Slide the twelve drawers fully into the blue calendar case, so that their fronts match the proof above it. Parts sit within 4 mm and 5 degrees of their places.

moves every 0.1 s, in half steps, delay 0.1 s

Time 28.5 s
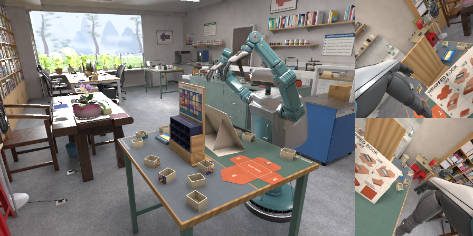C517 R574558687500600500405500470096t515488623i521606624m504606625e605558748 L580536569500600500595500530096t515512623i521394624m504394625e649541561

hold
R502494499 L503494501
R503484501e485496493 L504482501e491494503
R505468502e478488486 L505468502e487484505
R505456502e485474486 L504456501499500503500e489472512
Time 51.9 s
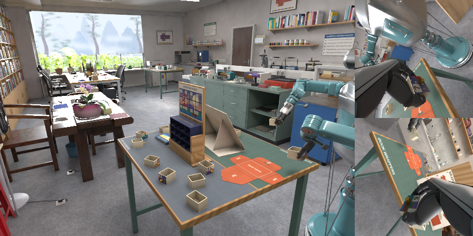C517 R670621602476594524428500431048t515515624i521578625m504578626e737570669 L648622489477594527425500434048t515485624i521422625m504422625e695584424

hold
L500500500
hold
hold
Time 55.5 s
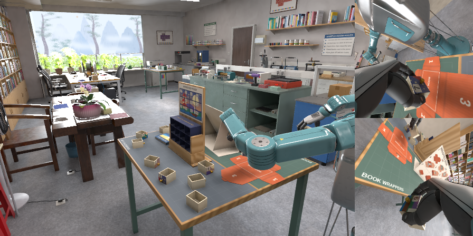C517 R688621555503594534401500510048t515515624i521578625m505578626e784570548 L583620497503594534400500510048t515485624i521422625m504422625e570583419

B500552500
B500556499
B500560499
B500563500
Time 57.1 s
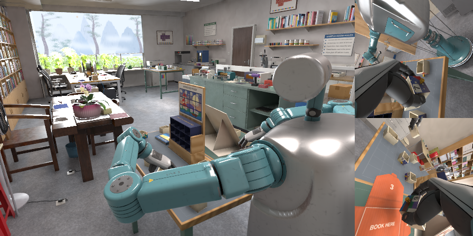C517 R586620498503594534401500511048t516515624i521578625m504578626e683570492 L481620441504594534401500510048t515485624i521422625m504422625e468583364

B500562500
B500559500
B500555500
B500551500
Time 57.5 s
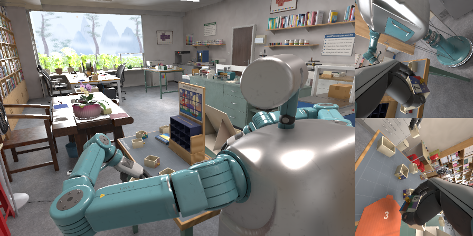C517 R562620485503594534401500510048t516515624i521578625m503578625e659570478 L457620428504594534401500510048t515485624i521422625m504422625e444583351

B500547499
B500543499
B500538500
B500532500
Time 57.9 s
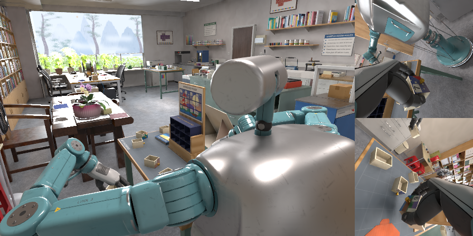C517 R544620476503594534401500511048t516515624i521578625m503578625e640570468 L439620418504594534401500510048t515485624i521422625m504422625e425583341

B500527500
Rt500519497 B500522500
B500516500
B500510500
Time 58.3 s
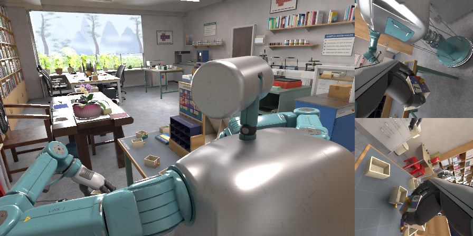C517 R534620470503594534401500511048t516515624i521578625m503578625e629570462 L429620413504594534401500510048t515485624i521422625m504422625e414583335

B500505500
B500503498
B501505492
B502510485
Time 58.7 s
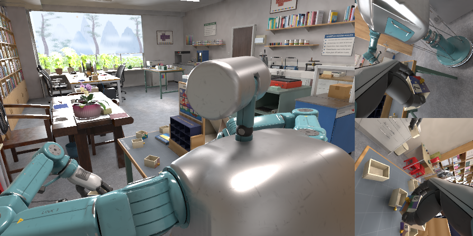C517 R533620469503594534401500511048t516515624i521578625m503578625e627570461 L427620413504594534401500511048t515485624i521422625m504422625e411583334

B503516478
B503521472
B504525466
B505529460
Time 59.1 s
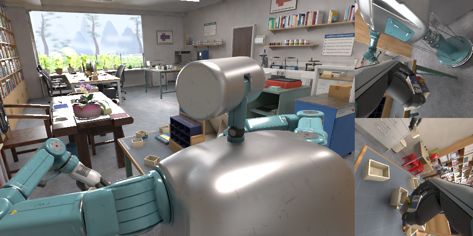C517 R535620468506594534402500518048t516515624i521578625m503578625e628570453 L425620419506594534402500518048t515485624i521422625m504422625e405583340

Rt499519497 B506533454
B507537448
B509541443
B509544438
